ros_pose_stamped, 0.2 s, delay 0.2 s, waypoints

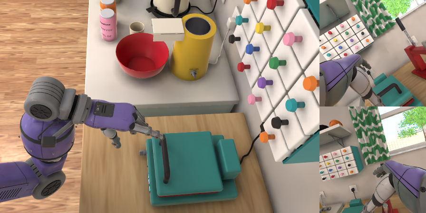R 436 35 377, 41 74 -53, 90 -27 33, 96, tips 15 -12 123, 21 106 124, 4 106 125, -13 107 122. L 458 310 236, 51 -12 -85, -85 12 -52, 72, tips 15 12 123, 15 -105 124, 6 -43 74, -10 -40 66. Camera 432 19 838, 12 53 -84, 99 -10 8
right_pose: {position: {x: 0.4362, y: 0.0348, z: 0.3768}, orientation: {x: -0.651, y: -0.583, z: -0.460, w: 0.159}}
right_gripper: {position: 0.0960}
right_thumb: {thumb_x: 0.0149, thumb_y: -0.0120, thumb_z: 0.1231}
right_index: {index_x: 0.0211, index_y: 0.1056, index_z: 0.1242}
right_middle: {middle_x: 0.0039, middle_y: 0.1063, middle_z: 0.1253}
right_ring: {ring_x: -0.0126, ring_y: 0.1067, ring_z: 0.1216}
left_pose: {position: {x: 0.4577, y: 0.3100, z: 0.2357}, orientation: {x: -0.627, y: 0.730, z: -0.219, w: 0.160}}
left_gripper: {position: 0.0718}
left_thumb: {thumb_x: 0.0152, thumb_y: 0.0125, thumb_z: 0.1228}
left_index: {index_x: 0.0154, index_y: -0.1052, index_z: 0.1236}
left_middle: {middle_x: 0.0060, middle_y: -0.0434, middle_z: 0.0738}
left_ring: {ring_x: -0.0097, ring_y: -0.0404, ring_z: 0.0659}

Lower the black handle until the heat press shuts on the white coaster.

right_pose: {position: {x: 0.4364, y: 0.0344, z: 0.3768}, orientation: {x: -0.651, y: -0.583, z: -0.460, w: 0.158}}
left_pose: {position: {x: 0.4542, y: 0.3099, z: 0.2429}, orientation: {x: -0.629, y: 0.731, z: -0.215, w: 0.154}}
left_gripper: {position: 0.0717}
left_thumb: {thumb_x: 0.0151, thumb_y: 0.0121, thumb_z: 0.1233}
left_index: {index_x: 0.0154, index_y: -0.1054, index_z: 0.1235}
left_middle: {middle_x: 0.0057, middle_y: -0.0435, middle_z: 0.0736}
left_ring: {ring_x: -0.0098, ring_y: -0.0404, ring_z: 0.0651}
